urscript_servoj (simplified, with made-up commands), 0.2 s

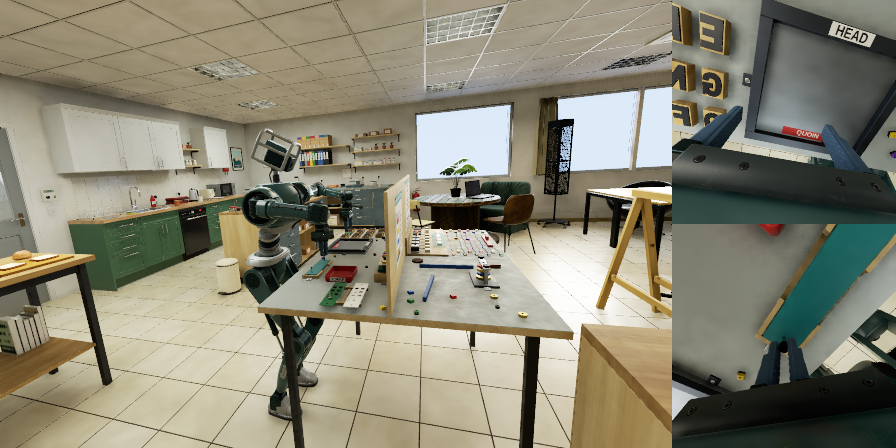R joints 86 16 -101 126 -101 83 -27, 265 -12 60, 0 -1 -100, -67 -74 0, 12. L joints 60 95 -66 130 -92 84 -144, 302 384 107, 0 0 -100, 2 -100 0, 110. Torso joints 412. Base. Camera 774 -1420 492, -29 94 -19, 96 28 -7
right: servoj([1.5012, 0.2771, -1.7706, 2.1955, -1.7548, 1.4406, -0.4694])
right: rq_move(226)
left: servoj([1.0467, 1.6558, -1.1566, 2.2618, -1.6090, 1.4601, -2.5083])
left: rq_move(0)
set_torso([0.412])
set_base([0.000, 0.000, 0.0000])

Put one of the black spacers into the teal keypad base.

right: servoj([1.4906, 0.2756, -1.7836, 2.1904, -1.7723, 1.4336, -0.4692])
right: rq_move(255)
set_base([0.000, 0.000, -0.0001])
